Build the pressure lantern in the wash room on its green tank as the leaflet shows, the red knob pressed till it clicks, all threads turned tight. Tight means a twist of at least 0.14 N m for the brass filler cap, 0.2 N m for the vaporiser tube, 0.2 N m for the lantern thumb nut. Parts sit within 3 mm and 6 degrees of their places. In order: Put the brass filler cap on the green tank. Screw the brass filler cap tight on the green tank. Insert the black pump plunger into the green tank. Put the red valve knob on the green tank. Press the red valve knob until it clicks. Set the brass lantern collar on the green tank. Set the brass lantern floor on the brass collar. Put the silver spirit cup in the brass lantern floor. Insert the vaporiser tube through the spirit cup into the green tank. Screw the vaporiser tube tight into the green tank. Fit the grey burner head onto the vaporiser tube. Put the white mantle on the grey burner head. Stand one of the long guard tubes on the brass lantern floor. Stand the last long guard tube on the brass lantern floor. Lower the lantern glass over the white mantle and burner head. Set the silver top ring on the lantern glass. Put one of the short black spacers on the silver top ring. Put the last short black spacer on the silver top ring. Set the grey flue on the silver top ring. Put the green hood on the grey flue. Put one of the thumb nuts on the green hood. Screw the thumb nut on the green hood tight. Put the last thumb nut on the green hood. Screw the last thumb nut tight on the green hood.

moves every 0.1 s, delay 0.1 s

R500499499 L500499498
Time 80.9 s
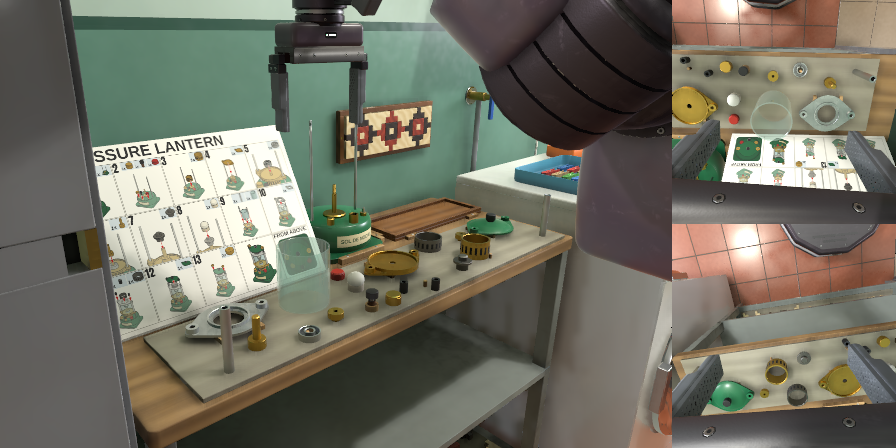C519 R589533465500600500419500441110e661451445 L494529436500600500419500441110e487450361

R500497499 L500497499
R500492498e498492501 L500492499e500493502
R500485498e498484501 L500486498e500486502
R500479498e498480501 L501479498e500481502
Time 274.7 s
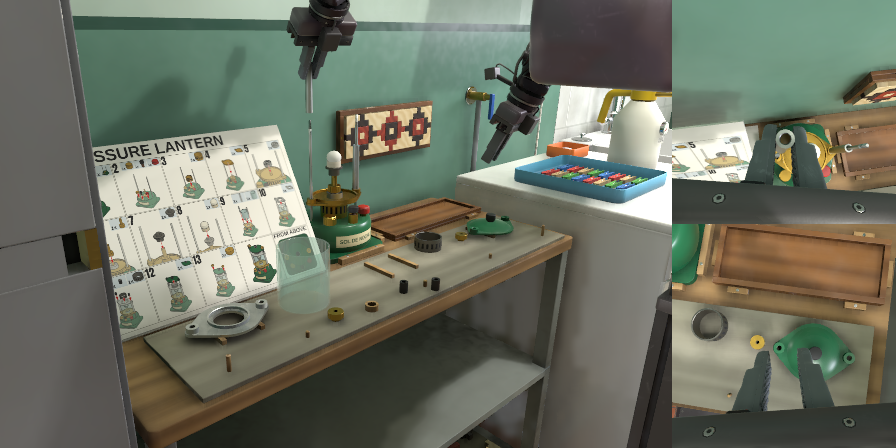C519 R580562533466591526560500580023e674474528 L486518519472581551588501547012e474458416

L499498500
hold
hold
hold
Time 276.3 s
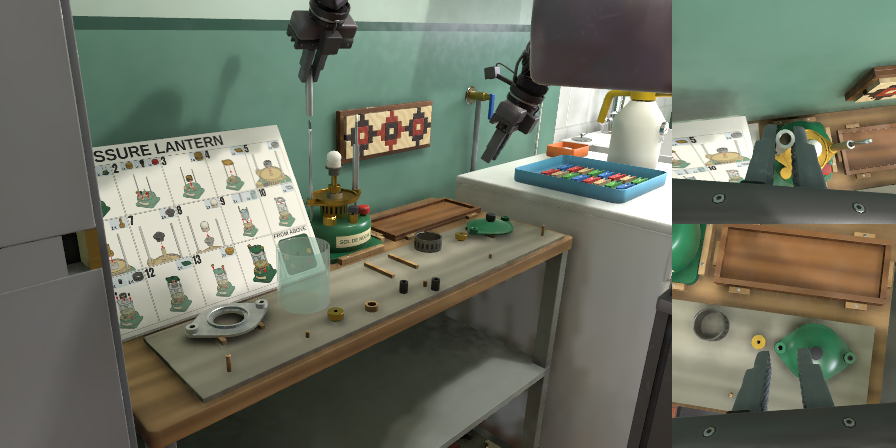C519 R580562532466591526560500580023e674474529 L486519517472581551588500548012e474459414

L501506499
L500509499
L500517499
L500524498
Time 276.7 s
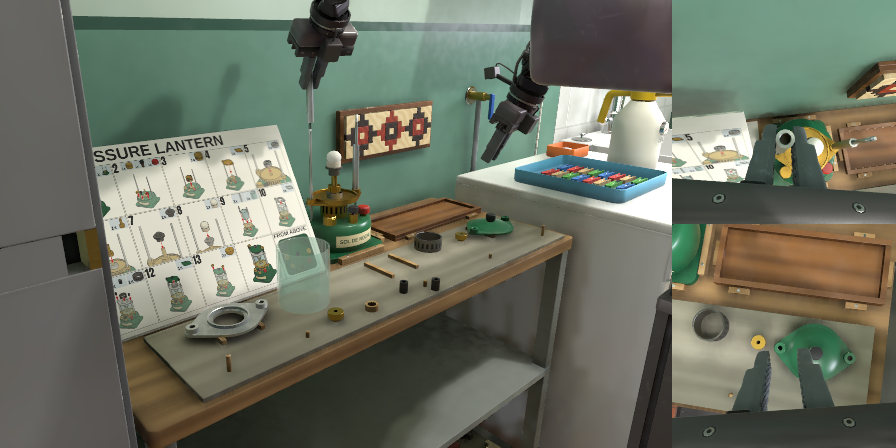C519 R580562533466591526560500580023e674474529 L486523516472581551588500548012e473460414

L501531498
L500534499
L500536498
L500536498
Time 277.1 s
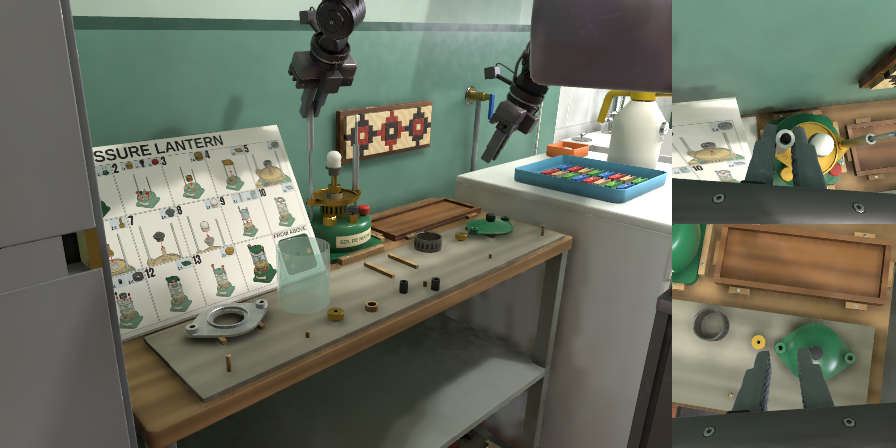C519 R580562533466591526560500580023e674474529 L486538516472581551588500548012e473467414

L500536498
L501534499e502514504
L500530498e503512504
L500525498e502510503
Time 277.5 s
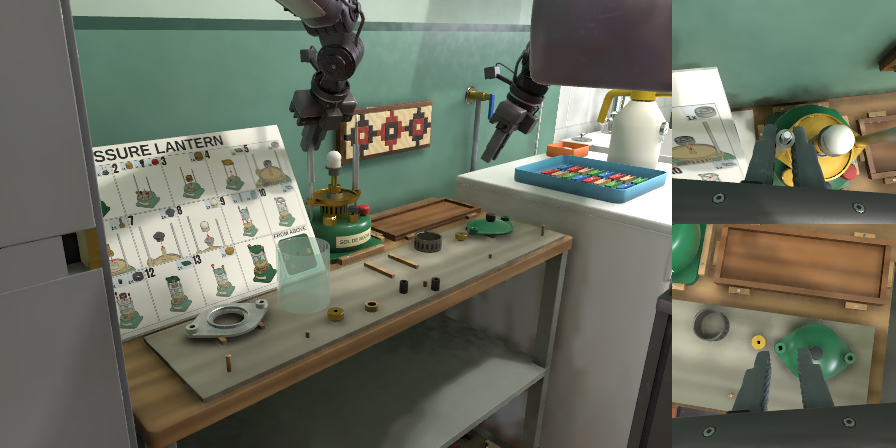C519 R580562533466591526560500580023e674474529 L486554516472581551588500548012e473474415

L500518498
L501510498
L500504499
L500501499
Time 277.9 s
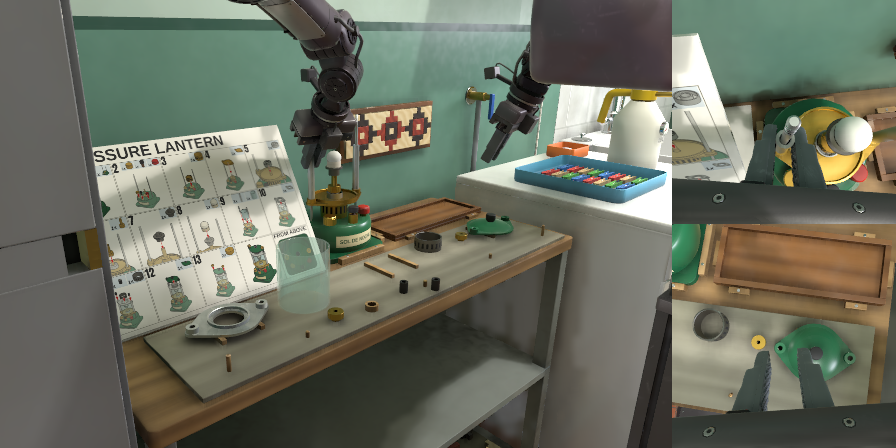C519 R580562533466591526560500580023e674473529 L486561516472581551588500548012e474477416

hold
hold
L500501498500500500510
hold
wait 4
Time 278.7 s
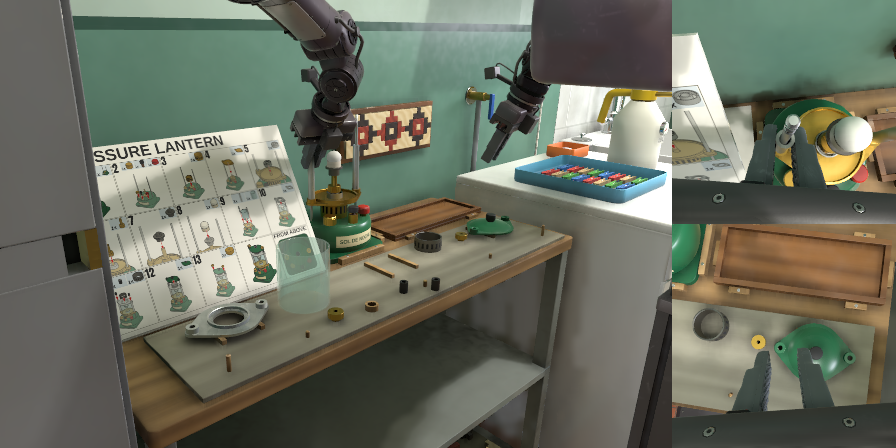C519 R580562533466591526560500580023e674473529 L486561516472581552588500548012e474477416

hold
hold
L502495497
L504490494
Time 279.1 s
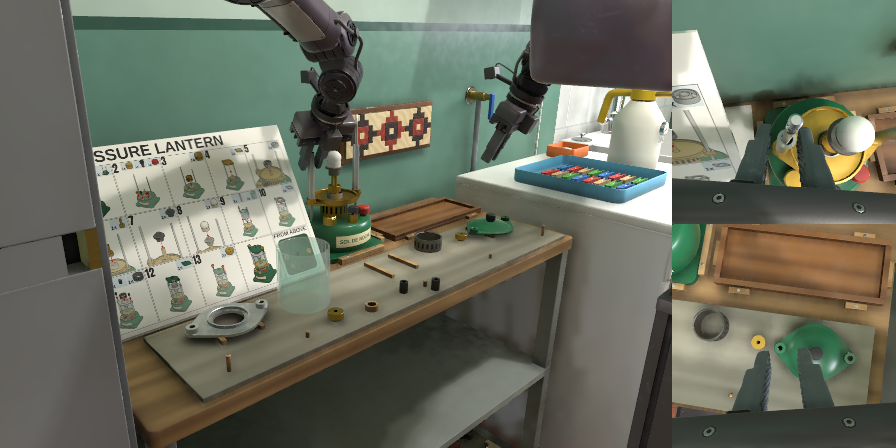C519 R580562533466591526560500580023e674473529 L486561516472581551588500548022e474477416

L505483488
L508477483
L507482477497506501500
L503497470492516502500
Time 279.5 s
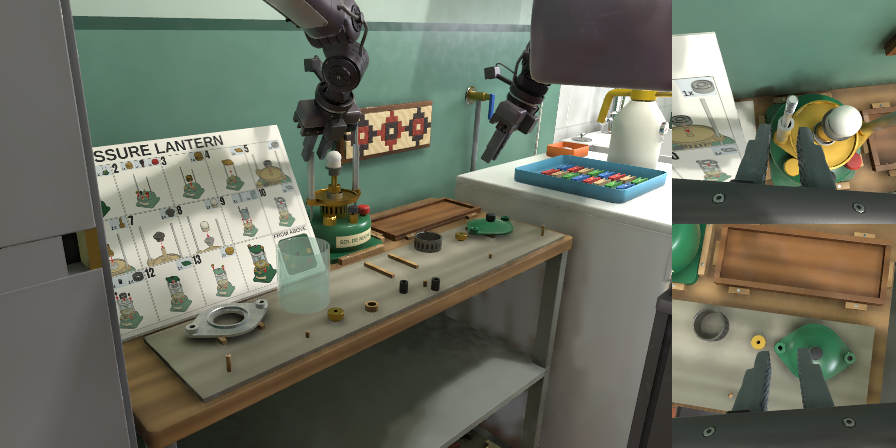C519 R580562533466591526560500580023e674473529 L488554512472581552588499548022e473475412

L500509464488523502540
L499516461487527502540
L499518460486529502540
L498517460486528503540
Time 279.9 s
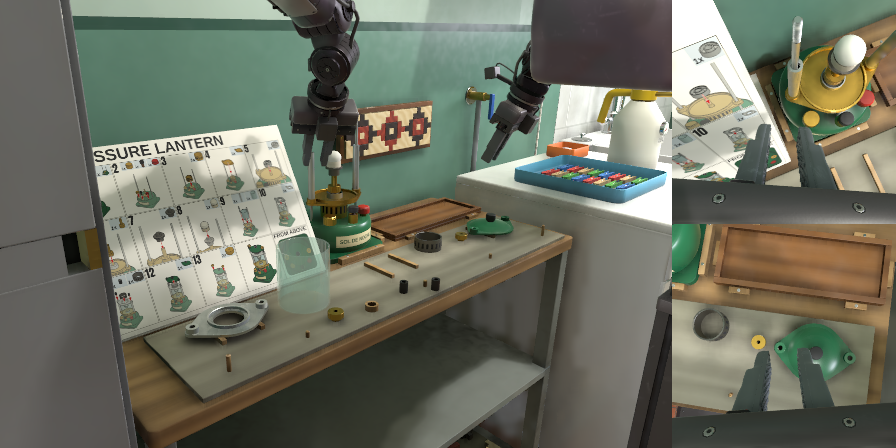C519 R580562533466591526560500580023e674473529 L489557497485588545598508517022e470472400

L498517460486528503540
L498518459486529503540e501493493
L498517459486529503540
L497516459486528503530
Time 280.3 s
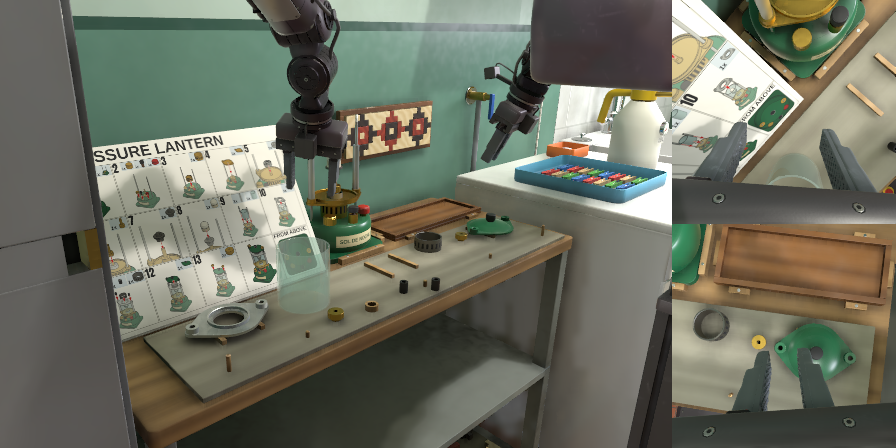C519 R580562532466591526560500580023e674474529 L488565479497596529595511471071e470469393

L497516459486527503500
L496516460486527503500
L496513467488523502500
L498509478492515501500
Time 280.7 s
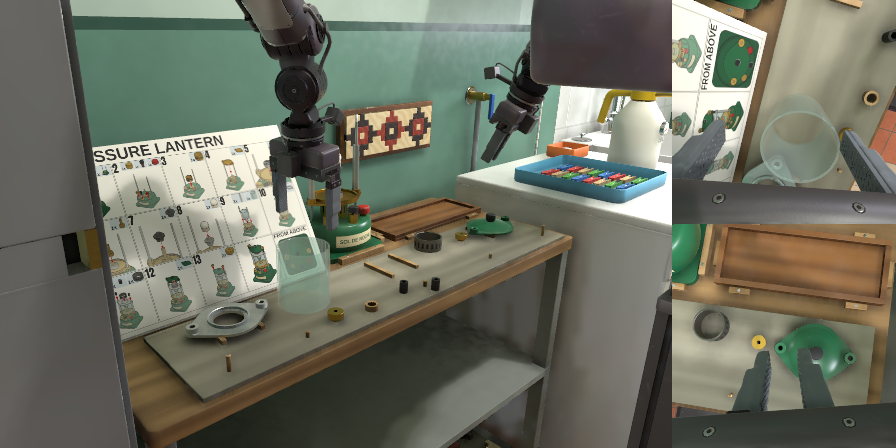C519 R580562532466591526560500580023e674474529 L486572461501600508574505433101e470468392

L500505487496508501500
L500501494498503501500
hold
L501499500500500500500
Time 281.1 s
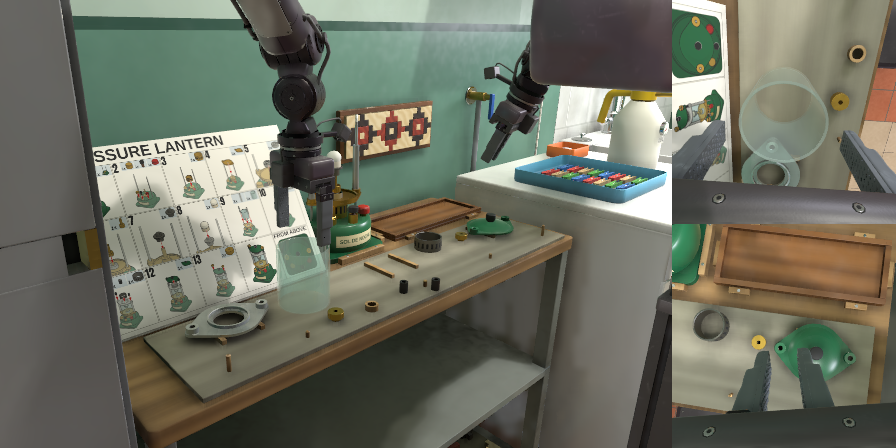C519 R580562532466591526560500580023e674474529 L485575455500600500562500422101e470468393

hold
L501503499
L501508499
L501511500
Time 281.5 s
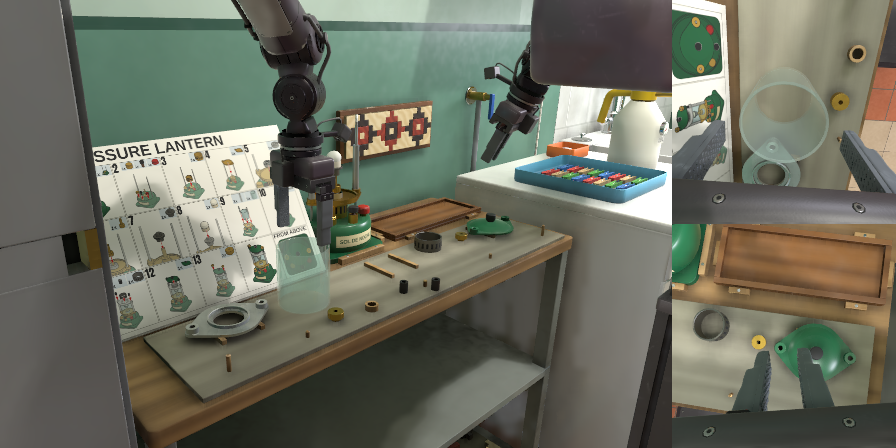C519 R580562532466591526560500580023e674474529 L486576455500600500562500422101e470468393

L500512500
L501513499
L501513499
L500513499
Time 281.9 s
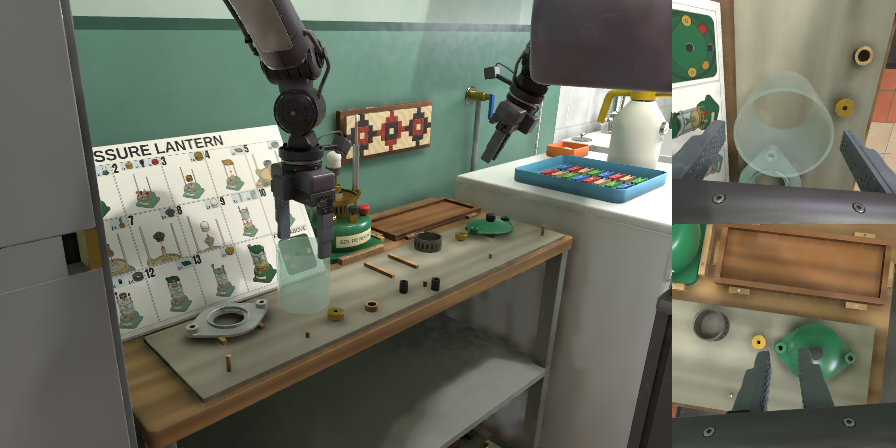C519 R580562533466591526560500580023e674474529 L486581455500600500563500422101e470471395

L500511499
L500507499
L501503499
hold
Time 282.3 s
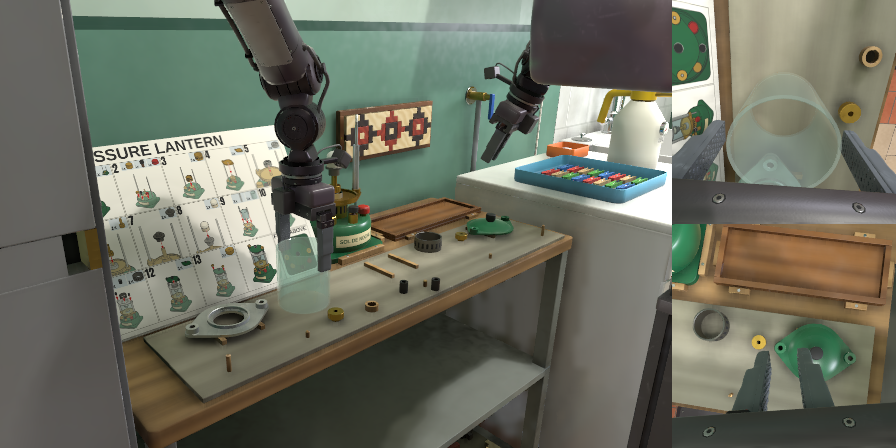C519 R580562532466591526560500580023e674474529 L486586455500600500562500422101e470473397

hold
L500499499500500500481
hold
hold
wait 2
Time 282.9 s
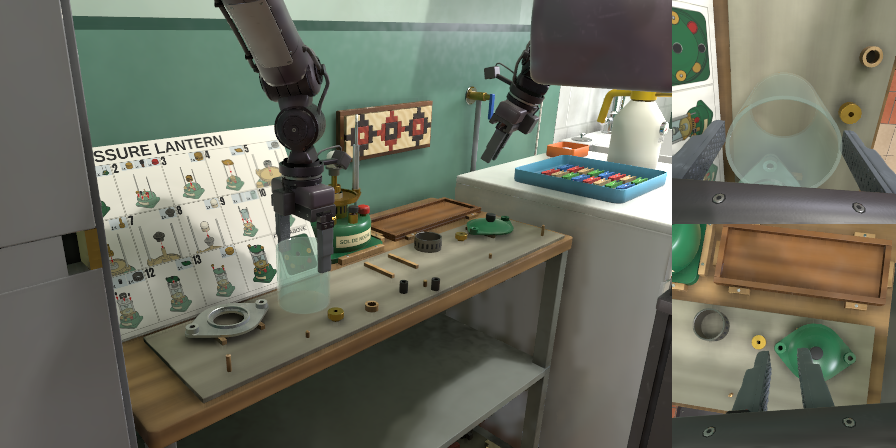C519 R580562532466591526560500580023e674474529 L486586455500600500562500422097e470473397

hold
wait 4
L501499500
L502499500
hold
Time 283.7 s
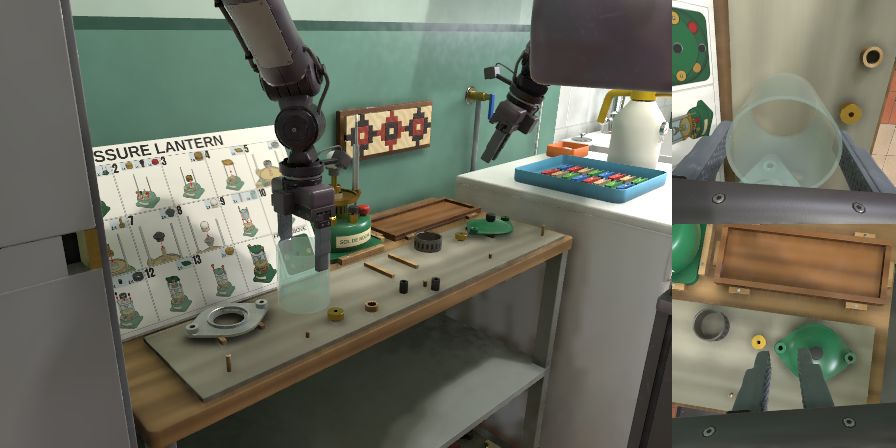C519 R580562532466591526560500580023e674474529 L486586455500600500562500422087e470473397

hold
hold
L500491499
L501481501
L506472509e499486504
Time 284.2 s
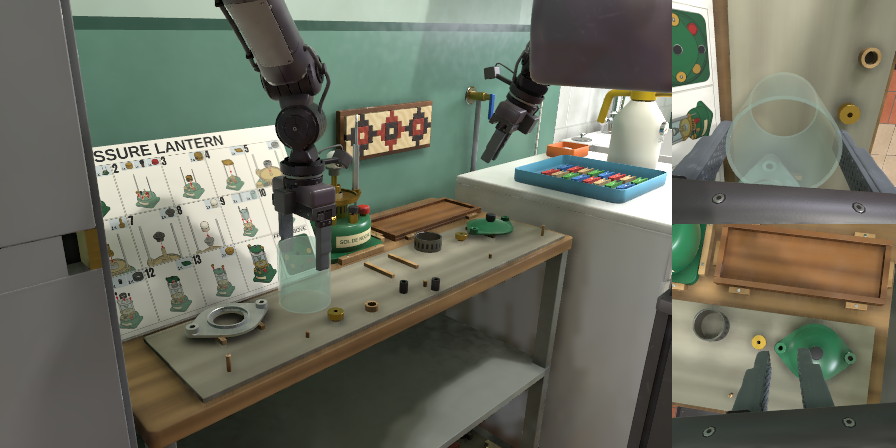C519 R580562532466591526560500580023e674474529 L486585455500600500562500422087e470473397

L512466518e500486515
L519462531e502484527
L524461539
L526460543
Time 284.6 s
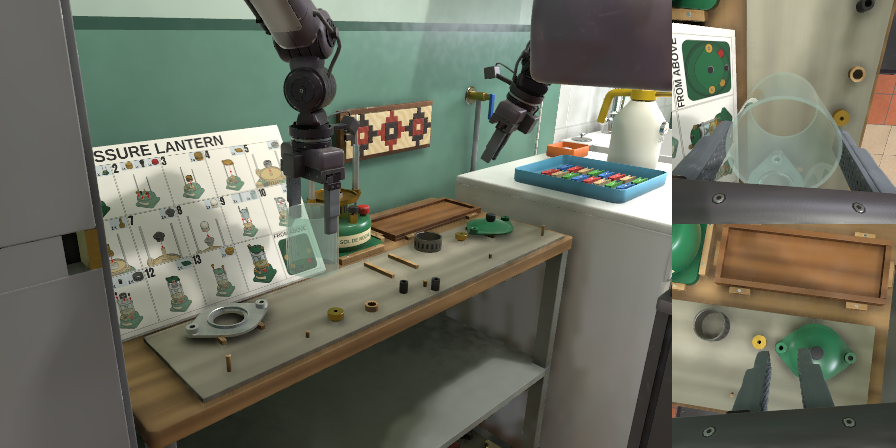C519 R580561532466591526560500580023e674473529 L491571464500600500563500422087e471467402

L526460543
L525460542e516473542
L525460541e522466543
L524460542e525467539
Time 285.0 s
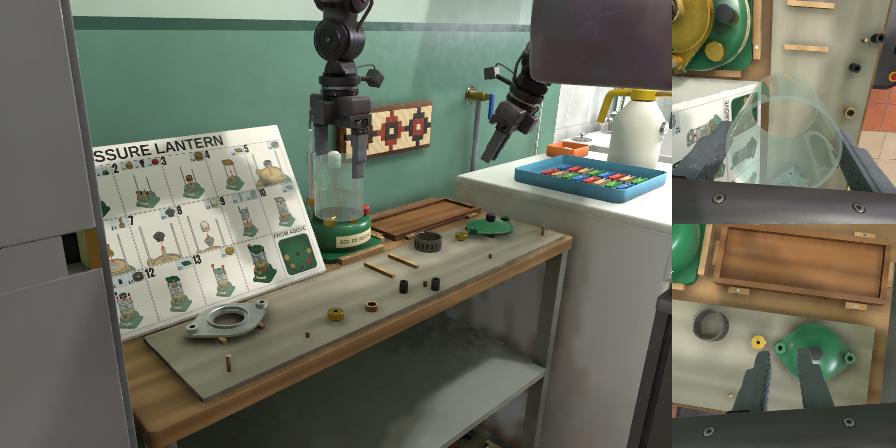C519 R580562533466591526560500580023e674474529 L502554483500600499563499422087e476458420

L521462544e529471538
L509467549e533475537
L496473552e534485537
L482483550
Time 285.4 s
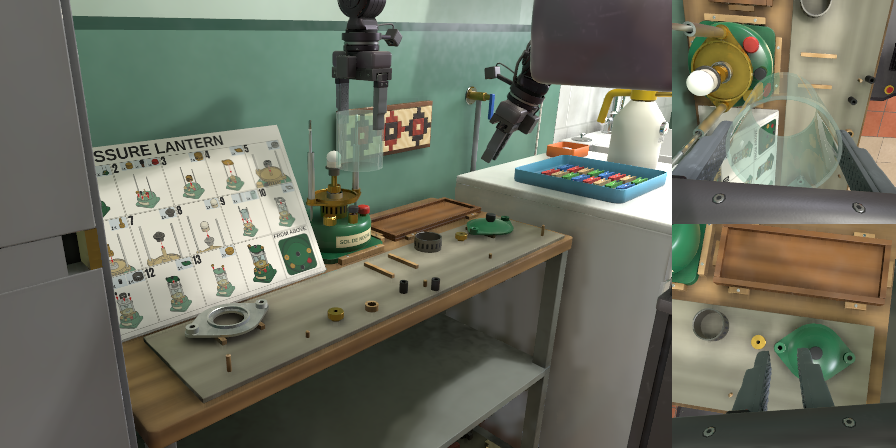C519 R580562533466591526560500580023e674474529 L510538504500600499563499422087e489444437

L474492543
L476497530
L484498517
L492498506
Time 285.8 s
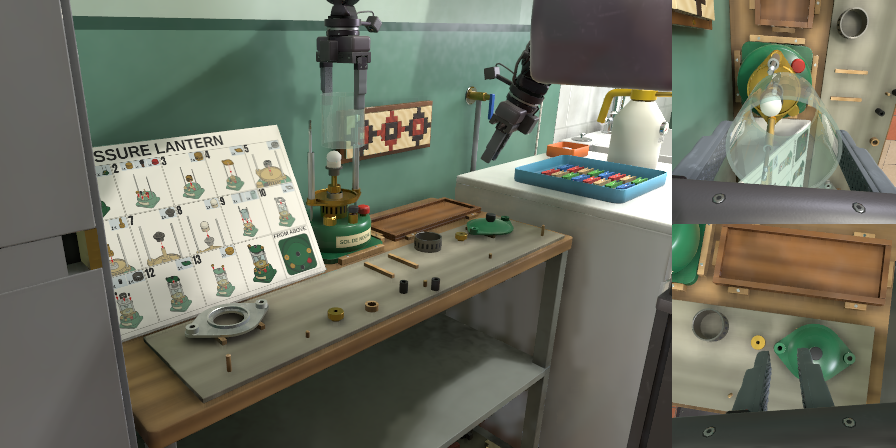C519 R580562533466591526560500580023e674474529 L502533524500600499562499422087e501445450

hold
L500499497
hold
hold
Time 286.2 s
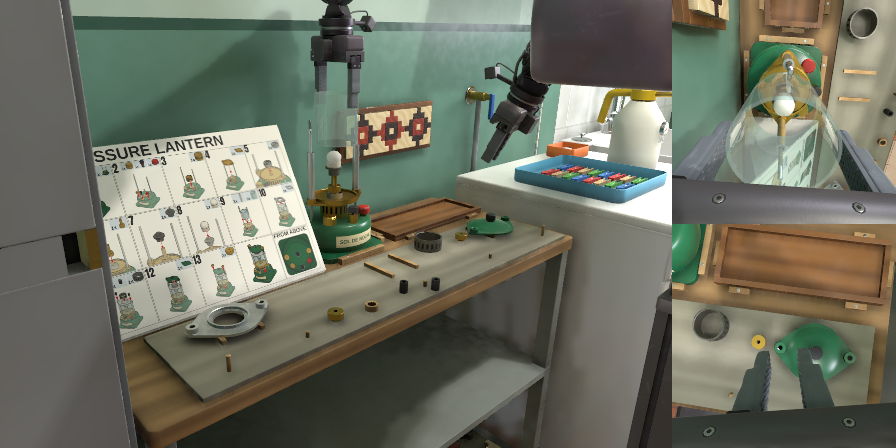C519 R580562532466590526560500580023e674473529 L500533526500600500562500422087e503446452

hold
L500500497
R500499498 L500500496
hold
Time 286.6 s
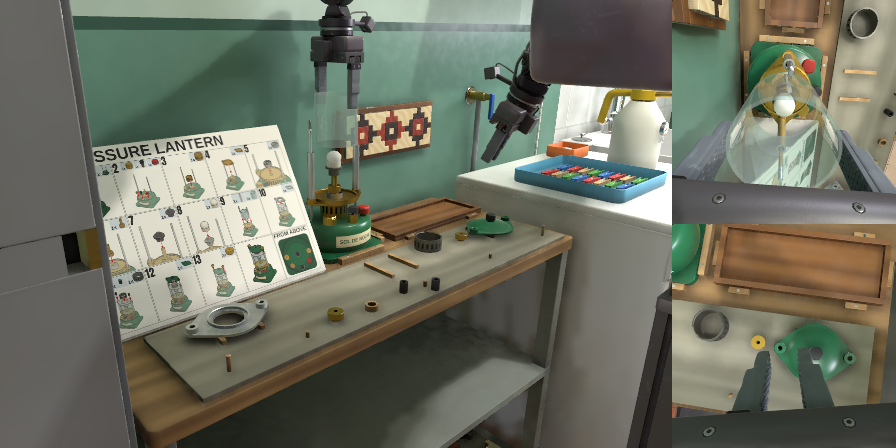C519 R580562533466591526560500580023e674473529 L500533526500600500562500422087e503446452

hold
hold
L498501496
L497504494
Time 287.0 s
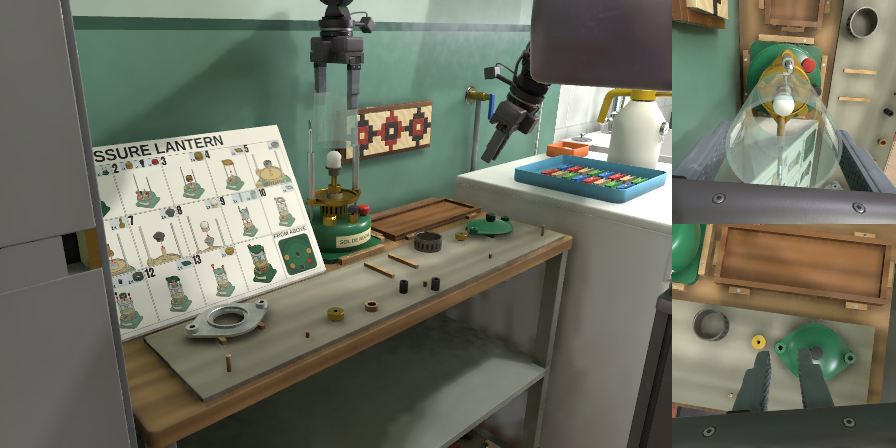C519 R580562533466591526560500580023e674473529 L500533525500600500562500422087e502446452

L498509495
L499515497
L500525497
L500533498
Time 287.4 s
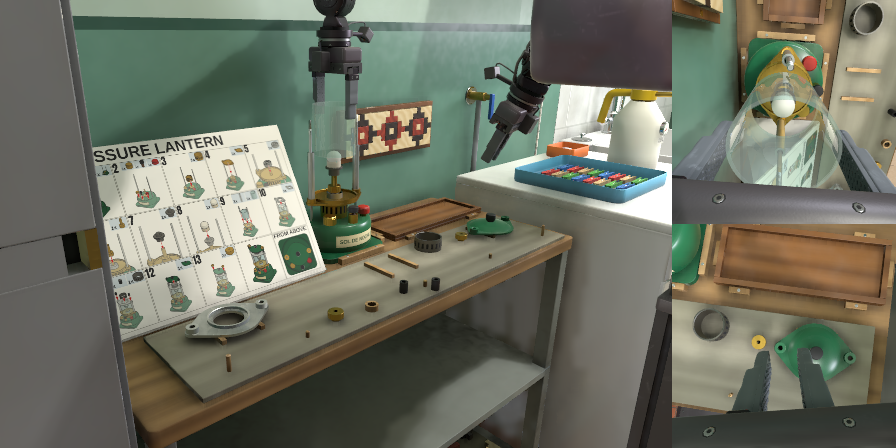C519 R580562532466591526560500580023e674474529 L499539524500600500562500422087e501448451

L500536498
L500534498
L500527497
L500518498
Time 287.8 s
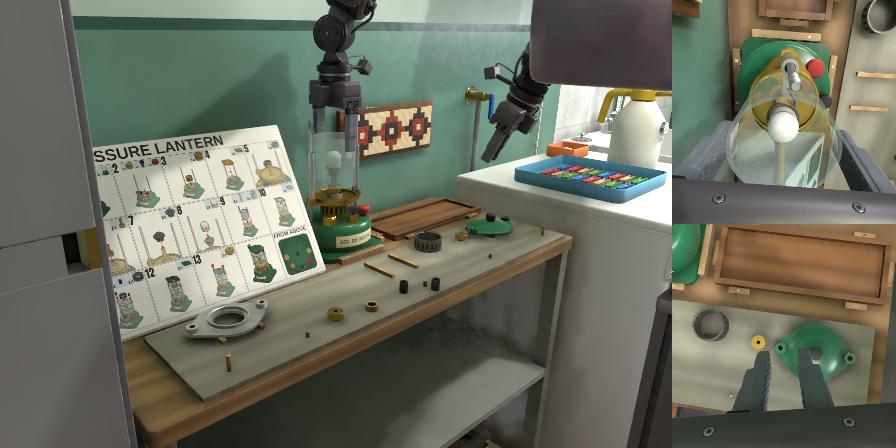C519 R580562533466591526560500580023e674474529 L499555524500600499562499422087e500457453

L500508498
hold
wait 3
L500498498
L500497498
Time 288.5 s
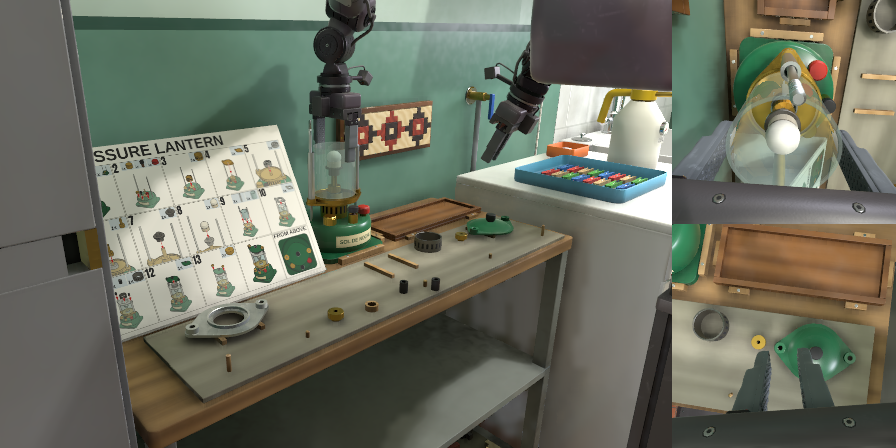C519 R580562533466591526560500580023e674473529 L499559524500600500562500422087e501460454

hold
hold
hold
L501501498
L501504498
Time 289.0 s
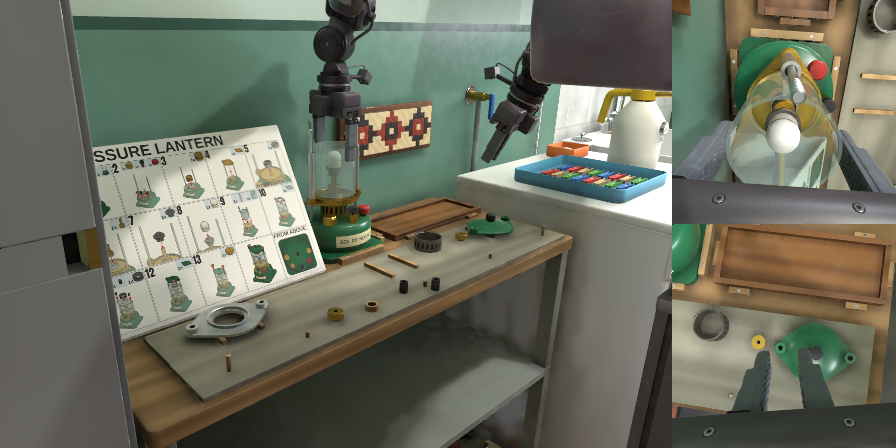C519 R580562533466591526560500580023e674473529 L499558524500600500562500422087e501460454

L500505497
L500504497
L500502498
hold
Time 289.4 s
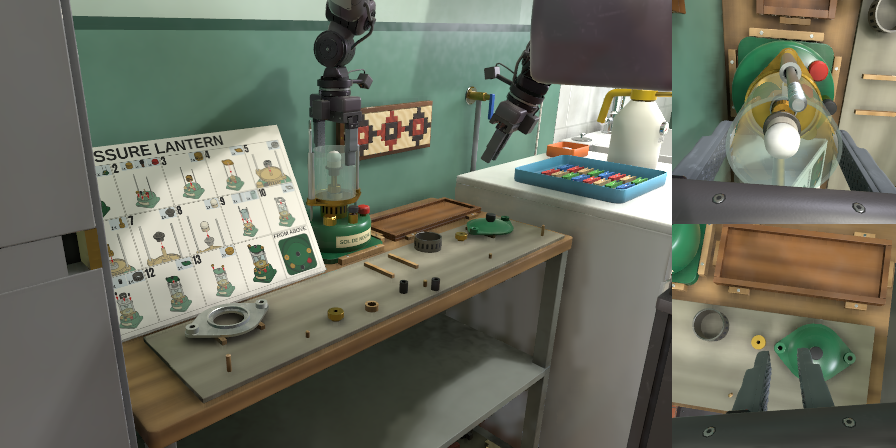C519 R580562533466591526560500580023e674473529 L499560524500600500562500422087e501461454

hold
hold
L500500498500500500510
L500500498500500500508
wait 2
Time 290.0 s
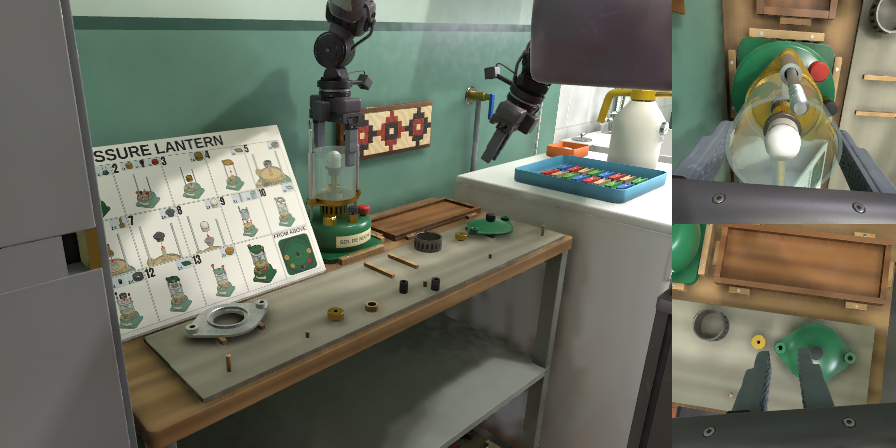C519 R580562533466591526560500580023e674473529 L499561524500600500562500422087e501461455

hold
hold
L500494497
L500486497
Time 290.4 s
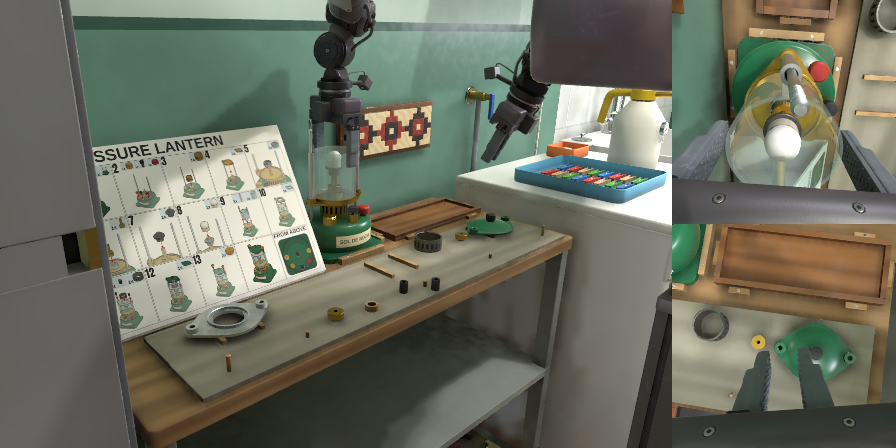C519 R580562533466591526560500580023e674474529 L499561524500600499562500422095e501462455

L500476498
L500466498500501500500
L496468489500502500514
L488479472500503500500
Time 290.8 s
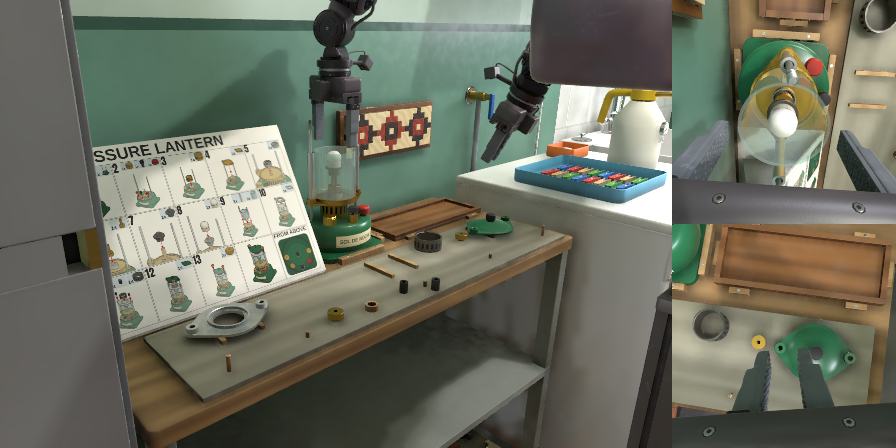C519 R580562533466591526560500580023e674473529 L499549524500600500562500421095e500455453

L481496457500503500500
L476512448500503500500
L475522446500503500500
L475524445500503500500
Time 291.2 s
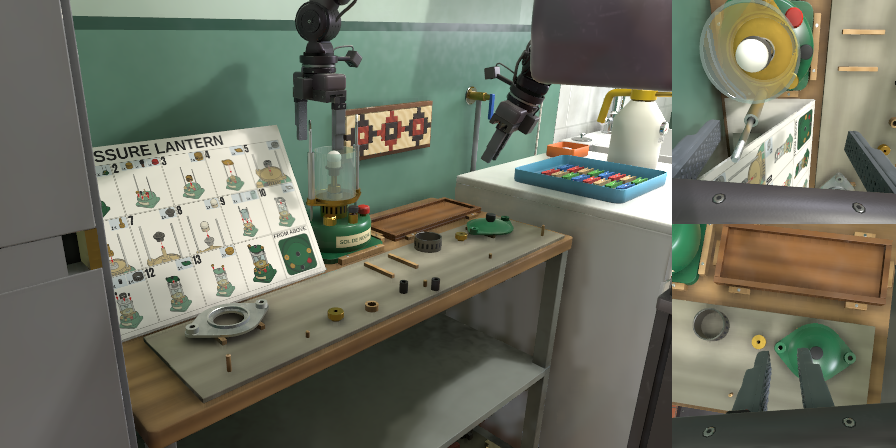C519 R580562532466591526560500580023e674474529 L490550505499600500558500418109e487450438

L476524446500503499500
L477524446500504499500e478515456
L476524444499504500500
L475524445500503500500e485519454
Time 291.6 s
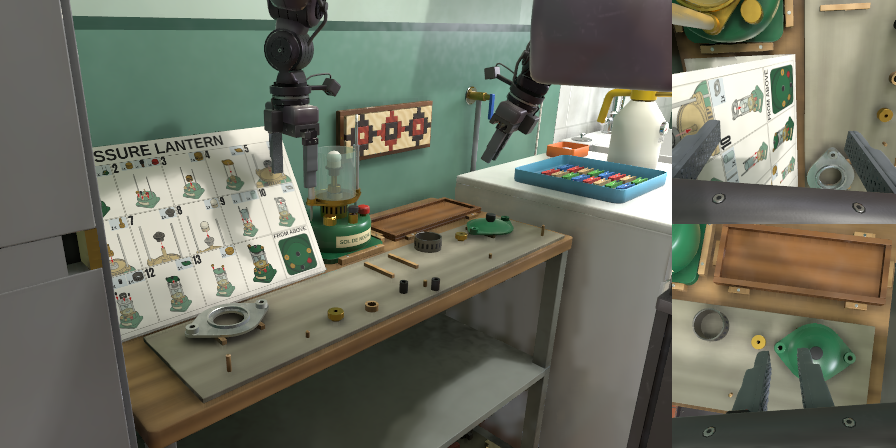C519 R580562533466591526560500580023e674474529 L479561481500600500553500415109e476454418

L475523446500503500500e489520455
L475524445500503500500e493520453
L475524446500503500500e497516454
L476524445500503500500e501516456
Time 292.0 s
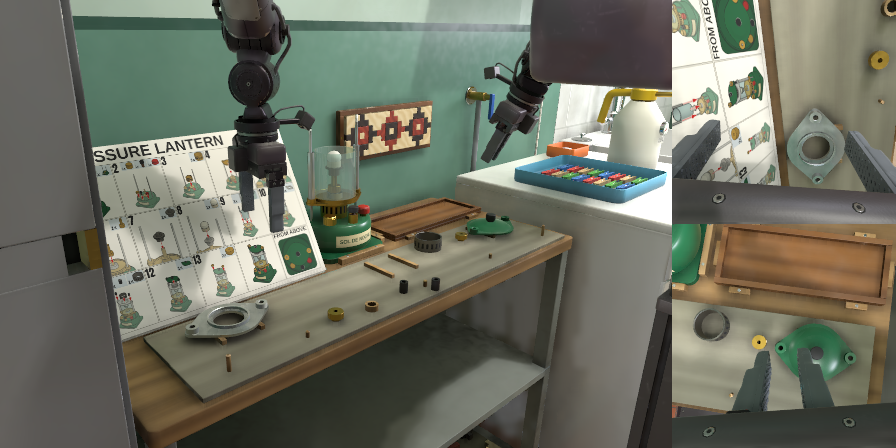C519 R580561532466591526560500580023e674473529 L467572457500600500549500413109e470462397

L479527451500503500500e503518466
L482533460500503500500e503515481
L488533473500503501500e501512495
L495526488e499512505
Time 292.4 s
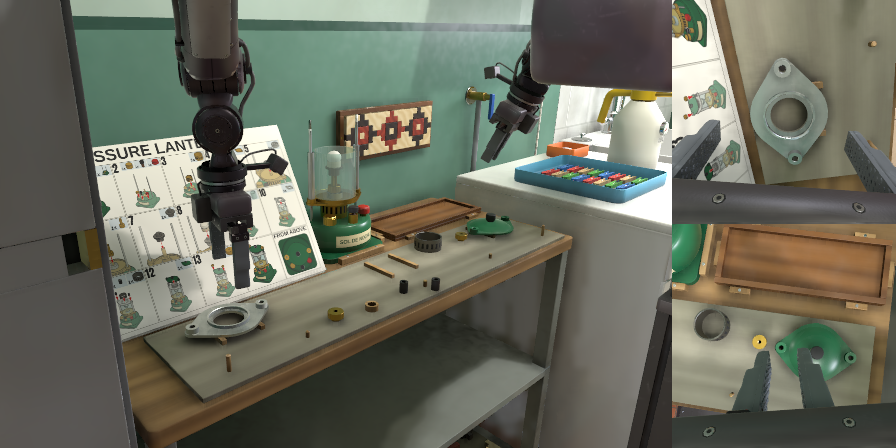C519 R580561532466590526560500580023e674474529 L458586437501600500545500411109e471469381

L499516497500501500500
hold
hold
hold
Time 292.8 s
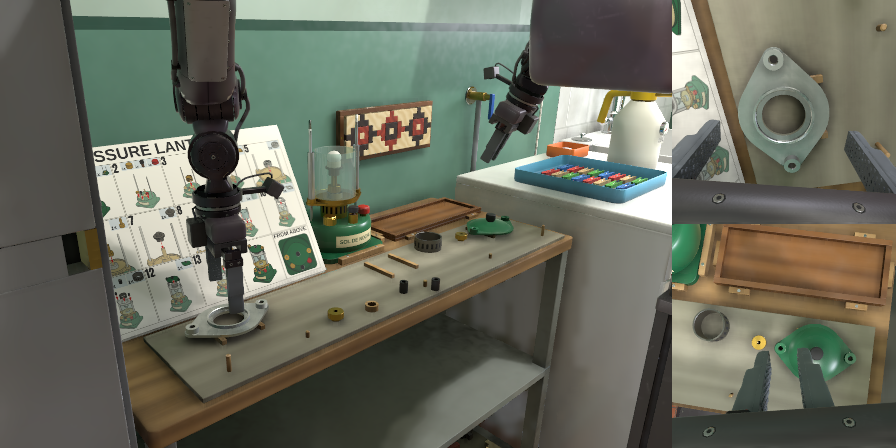C519 R580562533466591526560500580023e674474529 L457592436501600500543500410109e471472382

hold
hold
L501500501
L502500502
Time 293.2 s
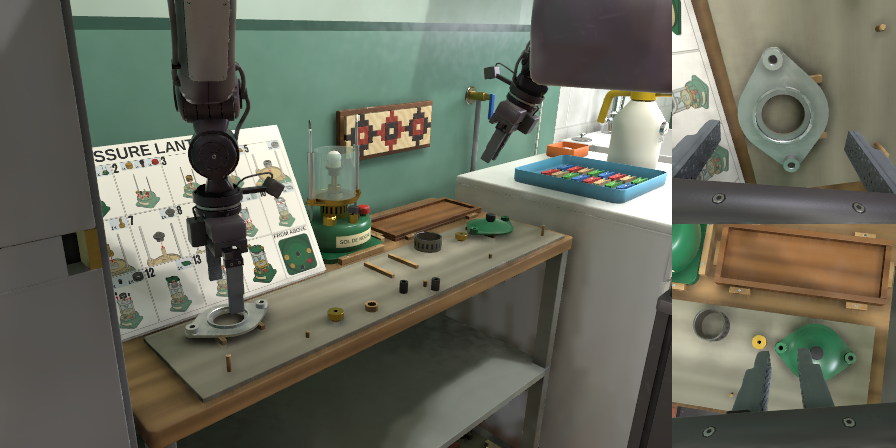C519 R580562532466591526560500580023e674474529 L457592436500600500543500410109e471472381

hold
L501499500
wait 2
L501504499
L501510499
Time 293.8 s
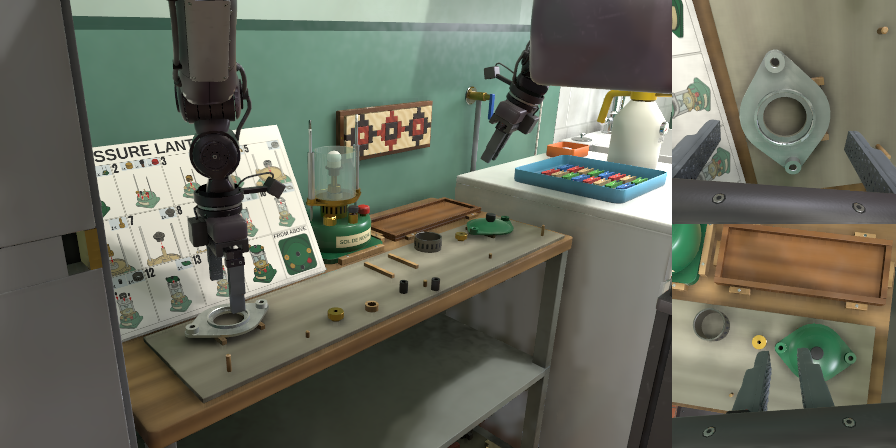C519 R580562532466591526560500580023e674474529 L457592436500600500544500410109e471472382

L501515499
L501517499
L501515499500499501500
L501513500
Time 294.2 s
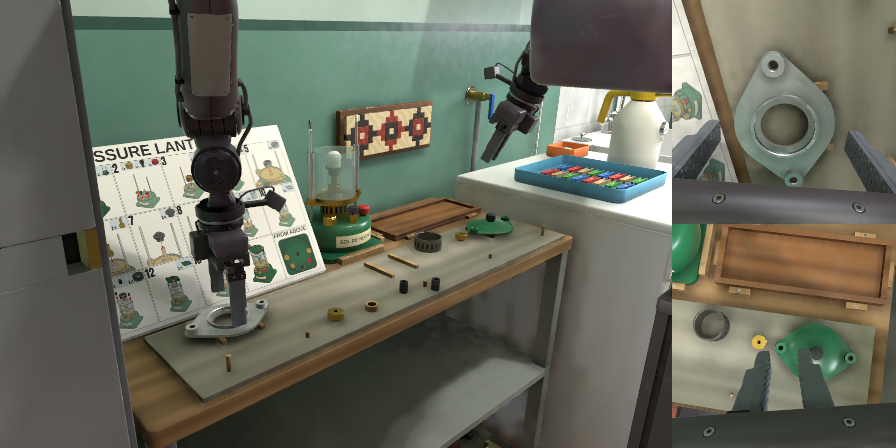C519 R580562532466591526560500580023e674474529 L457598436500600500544500410109e471475385

L501511499500500500500
L501508500
L501504499
hold
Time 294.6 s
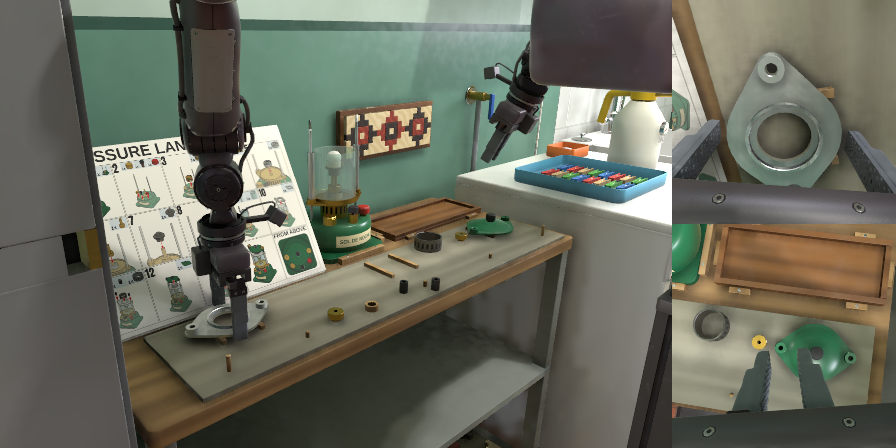C519 R580562532466591526560500580023e674474529 L458604436500600500544500410109e471478388

hold
L501499500500500500481
hold
hold
hold
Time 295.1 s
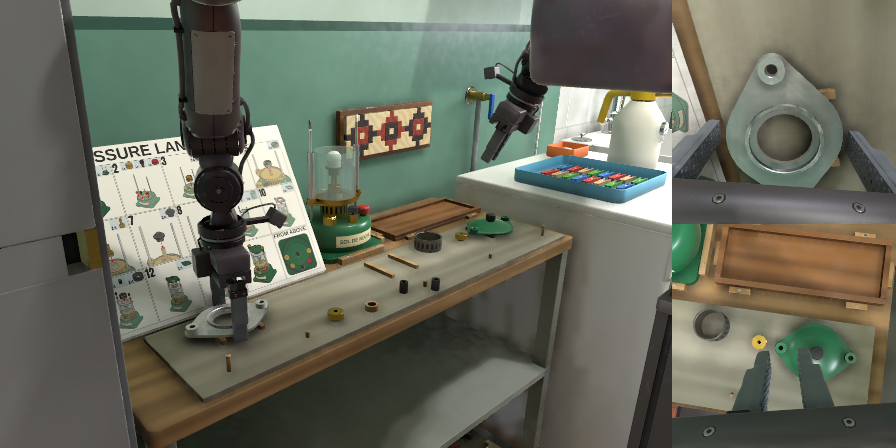C519 R580562532466591526560500580023e674474529 L458604436500600500544500410109e471478388

hold
hold
hold
hold
R498502493500501501506 L501492499
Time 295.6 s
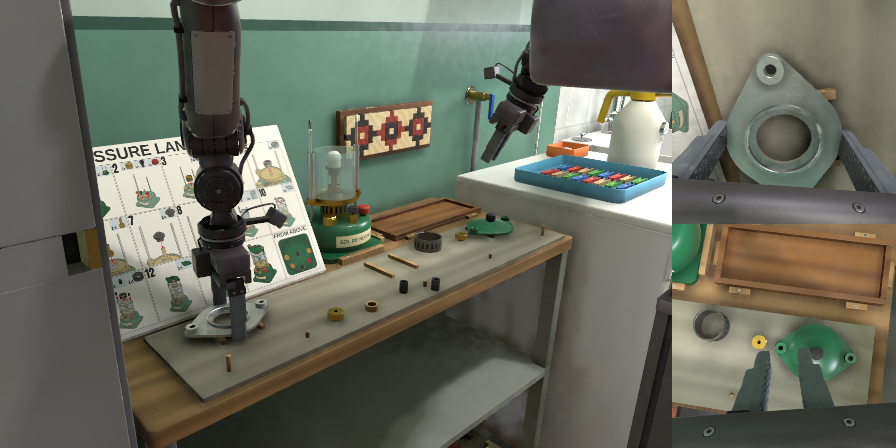C519 R580562532466591526560500580023e674474529 L458604436500600500544500410095e471478388

R493506485 L502483501
R487512474502501501500 L506474508
R482517464502502502500 L513469517
R478520457502502503500 L521467529
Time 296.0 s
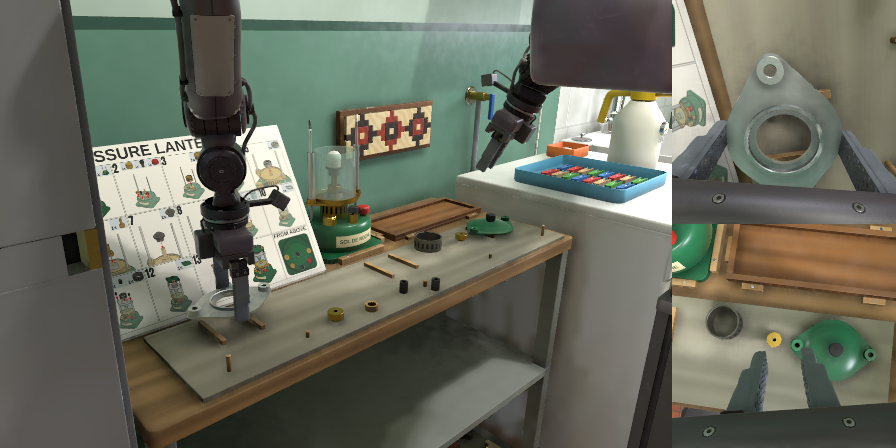C519 R576565526466590527561500579029e668476532 L459597438500600500544500410095e471475386

R476522453503502503500 L528466537
R476523452503503503500e438537508 L531465541e498487527
R475522451502502503500 L532465541500501500500
R475522451502502503500 L532465540
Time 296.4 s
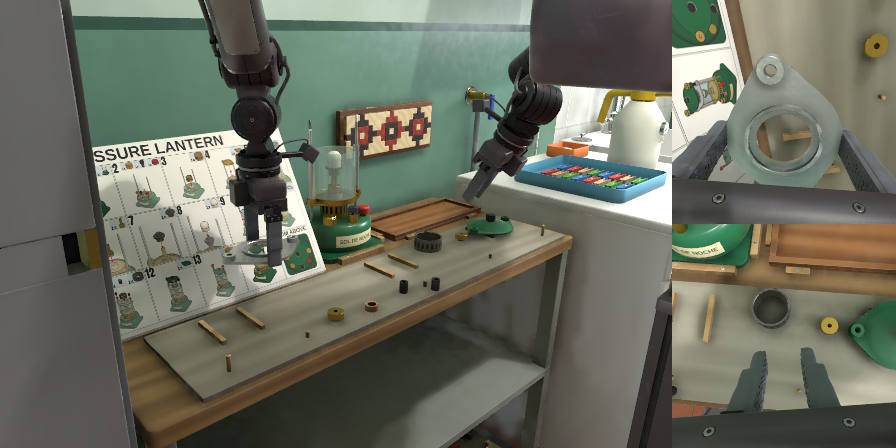C519 R564576503463587532565499576029e645490538 L471580455500600500544500410095e470470392

R476522451503502504500 L531465540
R476522450503502504500 L531464541
R476521451503502503500 L531465540
R477520454502502503500 L532465541500501500500
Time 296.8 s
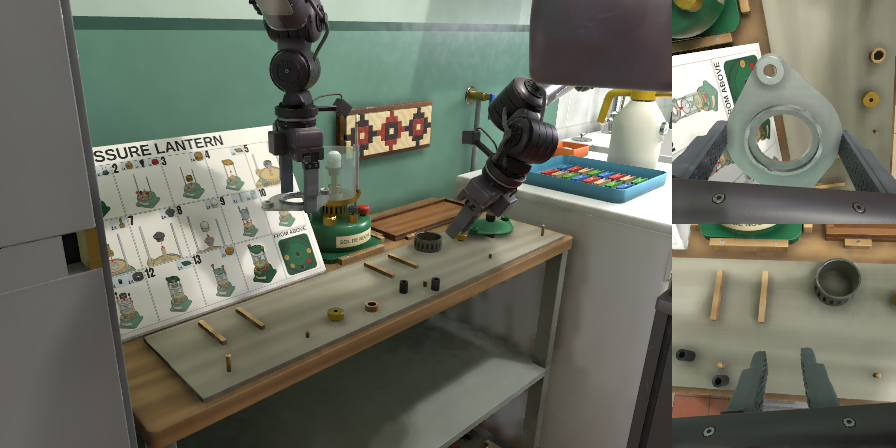C519 R552586482460584537567500574029e624512528 L485565474500600500543500410095e471465406

R479517460502502503500 L531465541e514483542
R485512472 L531465541e519475543
R492507482500501501500 L531465541e523473541
R498503492500500501500 L531465542e527473539
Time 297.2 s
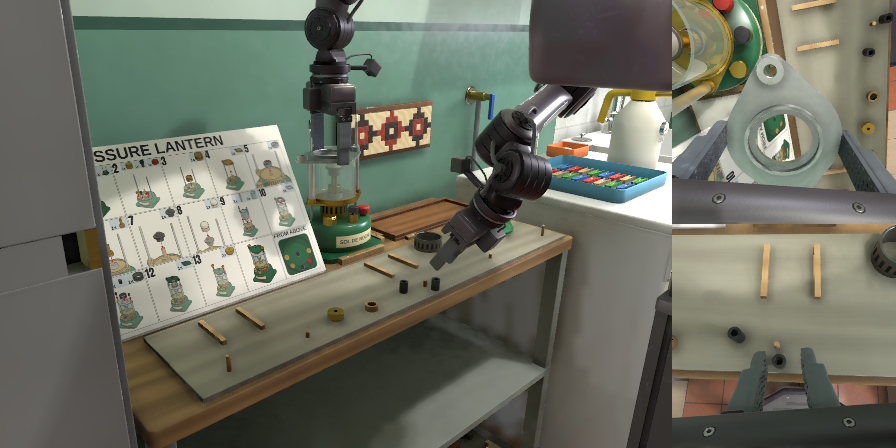C519 R544593467458581541569499572029e610523514 L498550492500600500543500410095e477456424

R501501498500500501500 L528466543e530477538
L514473544e533480536
L499482543500501500500e532488532
L491489533501501500500e523498524
